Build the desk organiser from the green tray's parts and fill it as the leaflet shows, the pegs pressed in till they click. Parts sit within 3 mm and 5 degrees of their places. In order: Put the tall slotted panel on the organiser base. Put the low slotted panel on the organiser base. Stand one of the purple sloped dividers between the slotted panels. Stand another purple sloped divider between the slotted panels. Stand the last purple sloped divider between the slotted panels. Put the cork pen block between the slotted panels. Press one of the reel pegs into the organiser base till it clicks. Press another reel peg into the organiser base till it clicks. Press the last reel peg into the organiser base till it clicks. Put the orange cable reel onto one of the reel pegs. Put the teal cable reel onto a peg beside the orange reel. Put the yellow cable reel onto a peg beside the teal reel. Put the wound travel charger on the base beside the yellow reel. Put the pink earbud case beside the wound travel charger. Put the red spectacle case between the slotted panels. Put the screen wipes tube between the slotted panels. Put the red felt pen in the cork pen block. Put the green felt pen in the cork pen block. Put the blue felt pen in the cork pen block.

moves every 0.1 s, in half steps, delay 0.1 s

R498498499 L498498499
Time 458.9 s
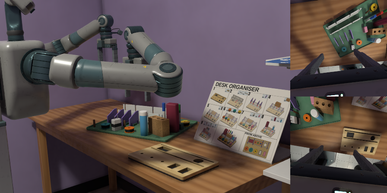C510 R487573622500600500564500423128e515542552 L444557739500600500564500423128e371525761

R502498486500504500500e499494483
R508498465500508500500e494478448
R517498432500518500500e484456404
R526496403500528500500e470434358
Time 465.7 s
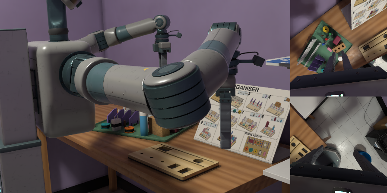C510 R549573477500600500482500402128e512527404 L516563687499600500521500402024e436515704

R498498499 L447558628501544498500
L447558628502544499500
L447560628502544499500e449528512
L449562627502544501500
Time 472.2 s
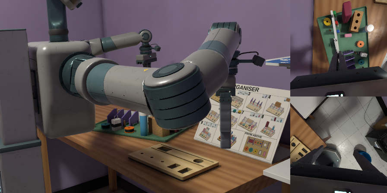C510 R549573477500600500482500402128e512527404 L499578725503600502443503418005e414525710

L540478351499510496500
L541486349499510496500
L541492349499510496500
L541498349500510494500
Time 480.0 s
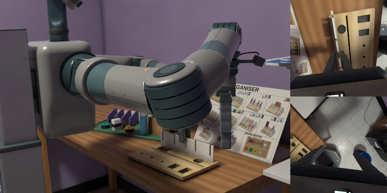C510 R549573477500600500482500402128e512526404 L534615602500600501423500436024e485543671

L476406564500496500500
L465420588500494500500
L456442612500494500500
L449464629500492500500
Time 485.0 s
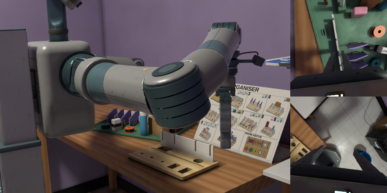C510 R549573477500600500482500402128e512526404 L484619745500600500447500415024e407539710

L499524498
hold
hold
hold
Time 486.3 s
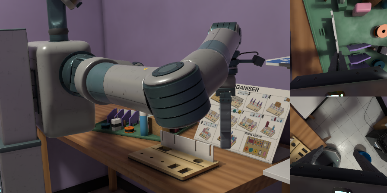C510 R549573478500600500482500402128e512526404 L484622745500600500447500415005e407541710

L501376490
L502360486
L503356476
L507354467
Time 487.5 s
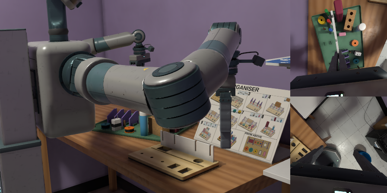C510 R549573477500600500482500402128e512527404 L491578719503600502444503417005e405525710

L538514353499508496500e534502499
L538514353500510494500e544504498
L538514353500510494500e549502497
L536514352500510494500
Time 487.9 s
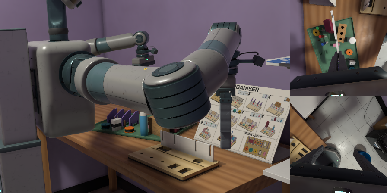C510 R549573477500600500482500402128e512526404 L496580697505600503440505420005e409525710

L536516352500510494500
L538514353499510496500
L538516353499510496500
L538516353499510496500
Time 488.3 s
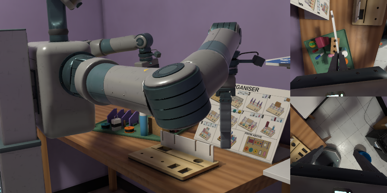C510 R549573477500600500482500402128e512527404 L502583675508600503436508423005e418525709

L537516355500510494500e602504477
Re502498501 L537516355500510494500e608500472
L535518354500510494500e612500465
L535522354500510494500
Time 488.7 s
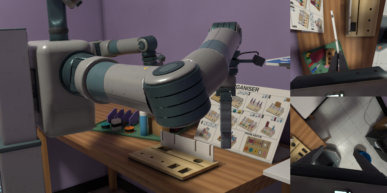C510 R549573477500600500482500402128e512526404 L508585653511599503433510427005e433526706

L535524354500510494500
L537526357500510494500
L537530357500508494500
L536532359499508496500
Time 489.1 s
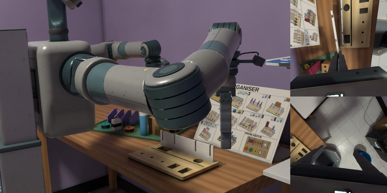C510 R549573477500600500482500402128e512527404 L513589631514599503429512430005e452527698

L533536362499508496500
L532542366499508496500e610524419
L529548377499508496500
L527550389499506496500
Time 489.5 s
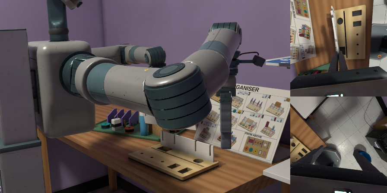C510 R549573477500600500482500402128e512527404 L519595610516599503427514433005e470531686

L522554407499504496500
L517556426499504496500
L512560445
L507562462
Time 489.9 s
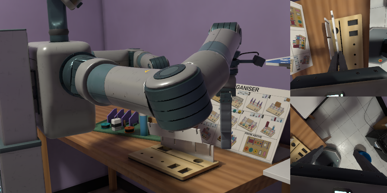C510 R549573477500600500482500402128e512527404 L522604595518598503426515435005e482536675

L503558476
L501544488
L499528496
L498514499
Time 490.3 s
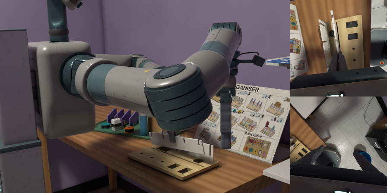C510 R549573477500600500482500402128e512527404 L523612591519598502425515435005e485542671

L498508501
L498504501
L498502501
hold
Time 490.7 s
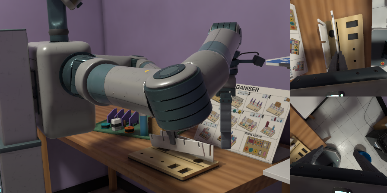C510 R549573477500600500482500402128e512527404 L523614591519598502425516435005e485544671

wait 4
L498498501
hold
hold
L496498501
hold
hold
L498498501
hold
hold
L498500501
L498506501
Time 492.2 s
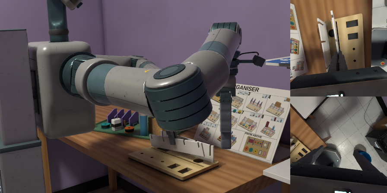C510 R549573477500600500482500402128e512527404 L523614592519598502425516435005e485544671

L498510499
L498512499
L498512499
L498510499500500500500
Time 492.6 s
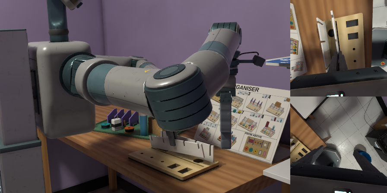C510 R549573477500600500482500402128e512527404 L523616592519598502425515435005e485545671

L494508498499500502500
L492506500497500503500
L493504502491502508500
L496504505488502511500
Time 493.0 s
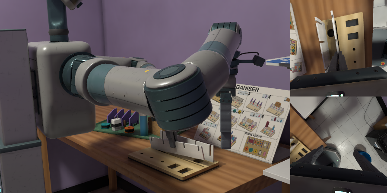C510 R549573477500600500482500402128e512527404 L523617591518598502425515436005e485546671

L498504508485500515500
L500506508487500515500
L497508510488500513500
L498508508494500513500
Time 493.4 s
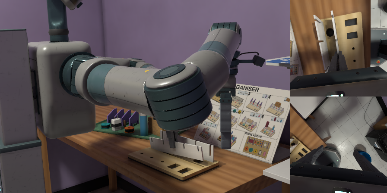C510 R549573477500600500482500402128e512527404 L523618592511599496424506436005e482547673

L496510505499500510500
L497512503506500508500
L498514501509500507500
L498516501509500507500
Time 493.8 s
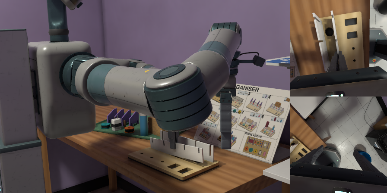C510 R549573477500600500482500402128e512527404 L523620593505600494423500436005e482548673

L498516501509500507500
L498516501507500506500
L498514501505500505500
hold
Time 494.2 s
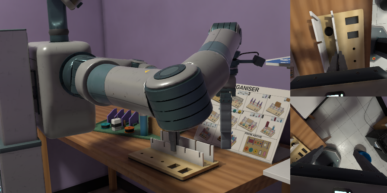C510 R549573477500600500482500402128e512527404 L523622592502600498423500436005e485549670

hold
hold
hold
L498498501
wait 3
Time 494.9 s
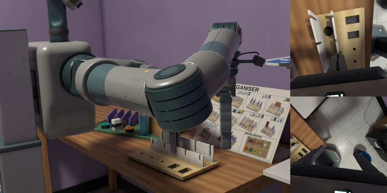C510 R549573477500600500482500402128e512527404 L523623592500600499423499436005e486549669

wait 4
L498498501500500500519
hold
hold
hold
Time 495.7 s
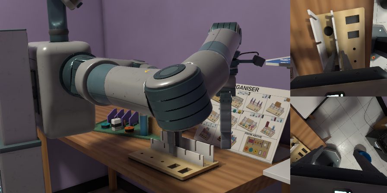C510 R549573477500600500482500402128e512527404 L523623592500600499423499436024e486549669

L498496499
L498478501
L495454505502498499500
L489426518502496499500
L481404532502492501500
L467400557500486500500
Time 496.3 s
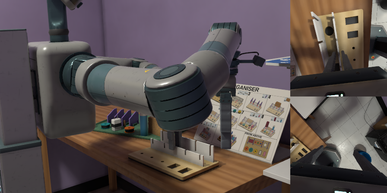C510 R549573477500600500482500402128e512527404 L523618593500600500424500435024e486546669

L455406579500478500500
L442428602500470500500
L434448616499464502500
L431466626499460502500e385476596
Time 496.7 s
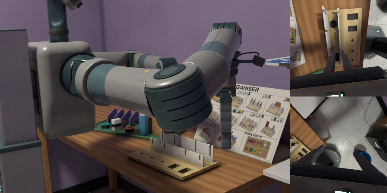C510 R549573477500600500482500402128e512527404 L518604603501600500430501428024e479537679

L427476631499458502500
L427482631500454500500
L425484632500452500500
L425484632500450500500
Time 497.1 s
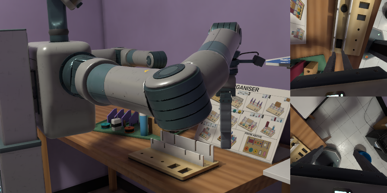C510 R549573477500600500482500402128e512527404 L508600623500600500447500415024e460534693

L425484632501450502500
L427486631501450502500
L427486631501448502500e356486544
L427486631500448500500
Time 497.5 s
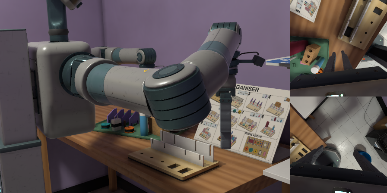C510 R549573477500600500482500402128e512527404 L497597643500600500471500404024e438533704

L427484631500448500500
L428486629500448500500
L428486629502446501500
L428486629502446501500
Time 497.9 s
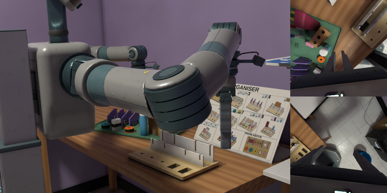C510 R549573477500600500482500402128e512528404 L487595663500600499498499400024e416532710

L428486629502446501500e380492499
L428488629500448500500e386492492
L427490631500448500500e395492491
L425492631500448500500
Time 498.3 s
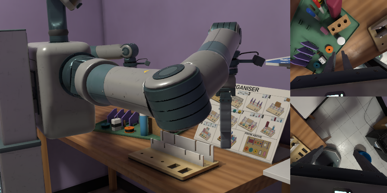C510 R549573477500600500482500402128e512527404 L477593683500600500527500404024e396531710

L425494632502448501500
L425496632502450501500
L425500632502450501500
L425504631502452501500
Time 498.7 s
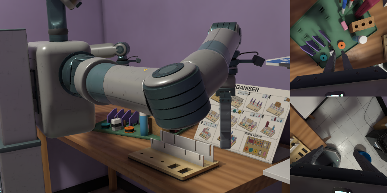C510 R549573477500600500482500402128e512527404 L466593703500600499552499414024e381530708

L427508631502454501500
L430512628502458501500
L432518620502462501500
L438526607502466501500
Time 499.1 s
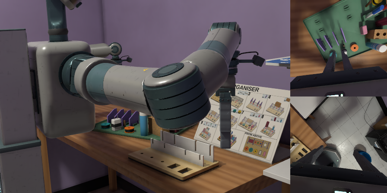C510 R549573477500600500482500402128e512527404 L456594723500600499571499429024e373531706

L446532593502472501500
L457538577502478501500
L464544560502482501500
L475548545502488501500
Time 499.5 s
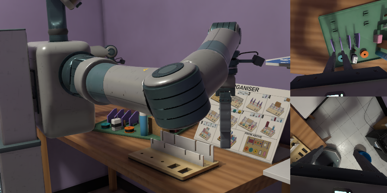C510 R549573478500600500482500402128e512527404 L448598738500600499581499442024e370532705

L482552528502492501500
L489546516
L494536507
L498522501
